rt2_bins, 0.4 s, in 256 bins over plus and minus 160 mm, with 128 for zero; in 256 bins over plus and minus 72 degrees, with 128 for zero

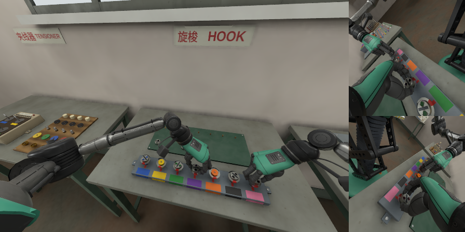R 382 -222 68, 0 0 -100, -22 97 0, 26, tips 15 26 125, 24 66 125, 6 68 125, -10 43 56, -22 42 51. L 384 -1 69, 1 0 -100, 22 98 1, 26, tips 15 -26 125, 24 -67 125, 7 -68 125, -10 -43 56, -22 -41 51. Base. Camera 126 19 525, 76 18 -62, 21 -98 -2

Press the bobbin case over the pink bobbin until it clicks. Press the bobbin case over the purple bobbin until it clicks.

0 127 129 139 128 128 128 157 128 125 128 128 132 128 128 132 128 128 127 131 127 128 130 128 126 139 128 128 128 159 128 133 128 128 125 128 128 126 128 128 129 131 128 129 130 128 128 128
